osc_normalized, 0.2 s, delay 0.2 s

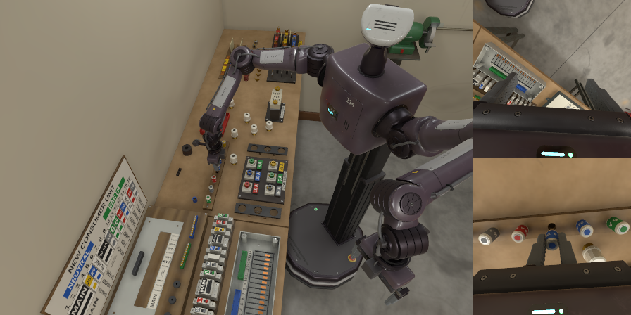R 511 -306 66, 0 0 -100, -59 -81 0, 20. L 404 481 470, 0 0 -100, 0 100 0, 110. Base. Camera 771 594 1249, -24 -59 -77, -90 43 -5

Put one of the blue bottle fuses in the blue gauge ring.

[-0.203, 0.146, 0.069, 0.000, 0.000, 0.000, 0.82, 0.000, 0.000, 0.000, 0.000, 0.000, 0.000, -1.00, 0.000, 0.000, 0.000]
